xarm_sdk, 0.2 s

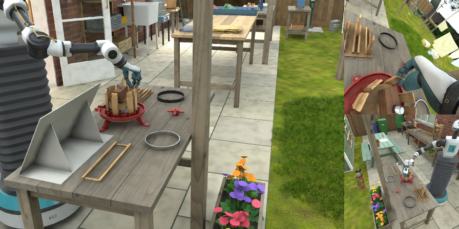R 442 -577 945, 5 -2 -100, 100 7 5, 6, tips 14 35 125, 24 55 126, 6 58 125, -10 42 57, -22 41 52. Base. Camera -299 -2093 1509, 50 77 -40, 84 -55 -1
arm.set_servo_cartesian([442.2, -577.0, 944.9, 177.1, 1.2, 93.8])
arm.set_gripper_position(56)
arm.move_thumb(14.5, 34.8, 124.7)
arm.move_index(24.1, 54.7, 126.1)
arm.move_middle(5.9, 57.6, 125.4)
arm.move_ring(-9.7, 42.2, 57.0)
arm.move_little(-21.7, 41.4, 51.8)
base.move(0.0, 0.0, 0.0)

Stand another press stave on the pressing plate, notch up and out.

arm.set_servo_cartesian([447.9, -570.8, 972.9, 177.1, 1.2, 93.0])
arm.set_gripper_position(174)
arm.move_thumb(14.5, 29.7, 124.7)
arm.move_index(24.1, 63.8, 126.1)
arm.move_middle(5.9, 62.7, 125.4)
arm.move_ring(-9.7, 41.2, 61.0)
arm.move_little(-21.7, 41.5, 54.3)
